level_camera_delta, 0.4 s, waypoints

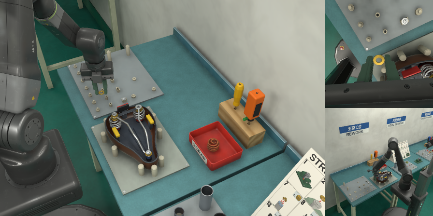R -241 879 951, 0 100 0, 100 0 9, 22. Base. Camera 1002, -1 72 70, 100 1 0

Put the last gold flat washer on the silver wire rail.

R581472465500500500495 B500500500
